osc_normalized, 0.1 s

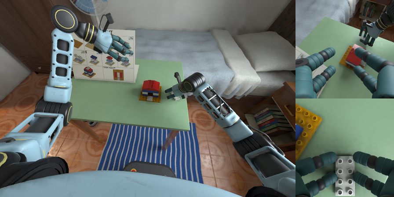R 563 -98 725, 41 22 -88, 48 -88 0, 21, tips 19 -19 110, 19 19 110, -19 20 110, -19 -20 110. L 555 154 985, 35 -68 -64, -89 -46 0, 31, tips 19 24 131, 19 -23 131, -19 -24 131, -19 24 131. Base. Camera 126 9 1260, 58 7 -82, 12 -99 0

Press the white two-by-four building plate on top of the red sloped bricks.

[0.000, 0.000, 0.000, 0.000, 0.000, 0.000, 0.75, 0.000, 0.000, 0.000, 0.000, 0.000, 0.000, 0.000, 0.006, -0.004, 0.000, 0.000, 0.000, 0.000, 0.000, 0.000, 0.000, 0.000, 0.000, 0.43, 0.000, 0.000, 0.000, 0.000, 0.000, 0.000, 0.000, 0.000, 0.000, 0.000, 0.000, 0.000, 0.000, 0.000, 0.000]
